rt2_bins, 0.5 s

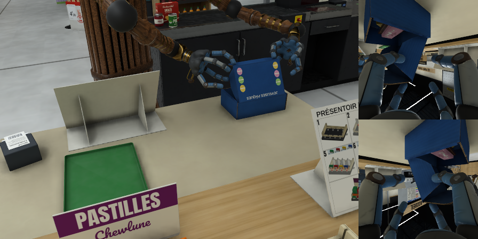R 630 55 197, 88 34 -33, -4 75 66, 101, tips 0 -60 179, 60 1 179, 0 61 179, -60 0 179. L 765 315 202, 29 -90 -33, 61 44 -66, 101, tips 0 60 179, 60 0 179, 0 -60 179, -60 0 179. Base. Camera 1478 -1027 735, -64 59 -49, 70 72 -5

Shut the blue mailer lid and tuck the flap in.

0 103 141 104 143 156 129 127 128 128 128 126 127 128 128 127 128 128 128 128 98 143 100 142 156 129 124 128 128 128 128 128 128 128 128 128 128 128 128 128 128 128
